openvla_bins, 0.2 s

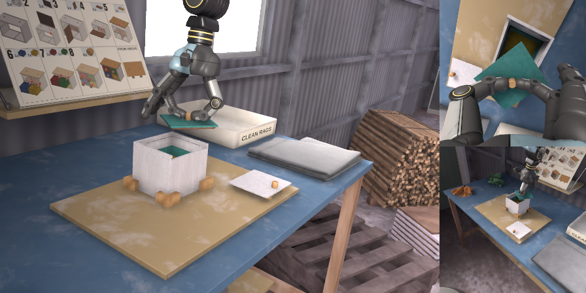R -77 -68 983, -17 97 20, -95 -21 23, 9, tips 0 -18 157, 30 97 176, 0 14 159, -30 108 170. Camera 1246, 10 -94 -33

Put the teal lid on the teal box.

117 137 117 132 86 115 0 128 128 128 128 128 128 128 128 128 128 128 128
